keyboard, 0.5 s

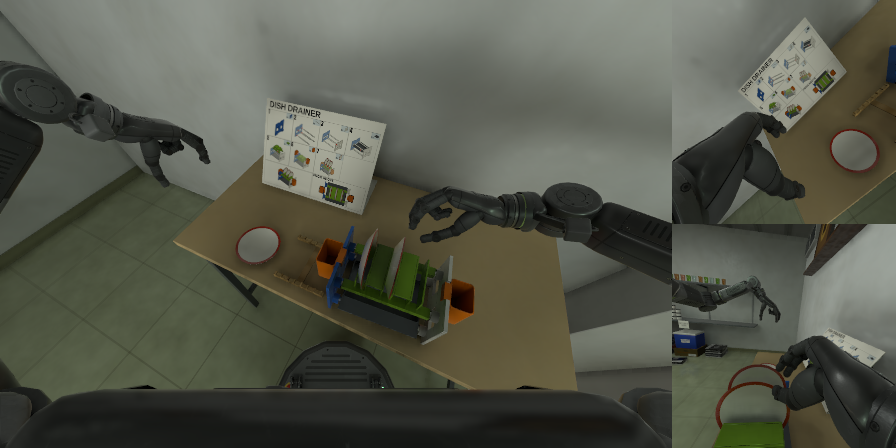R 166 359 249, -71 68 -20, -64 -49 60, 20, tips 14 29 125, 24 64 125, 6 64 125, -10 40 66, -22 39 60. L -342 335 400, 0 100 0, -57 0 -82, 84, tips 15 3 125, 23 -96 126, 7 -96 125, -10 -40 66, -21 -39 60. Base. Head 0 52. Camera 627, 0 81 59, 100 0 0

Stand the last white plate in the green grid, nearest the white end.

R> d4 r4 w3 l1 L> d2 f4 w1 q1 x7 thumb 0 -5 0 index 0 5 0 middle 0 6 0
